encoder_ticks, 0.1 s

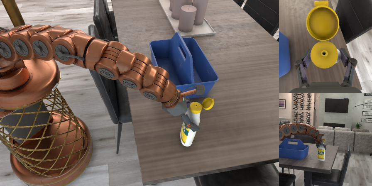R joints 10 21 -15 8 -150 -15 -26, 863 235 155, 56 36 -74, 54 -84 0, 78. Torso joints 505. Camera 954 -222 753, -39 55 -74, 81 58 0
2167,2288,1878,2134,343,1880,1756,78,505

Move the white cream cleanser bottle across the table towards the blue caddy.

2223,2256,1843,2167,551,1881,1553,69,504
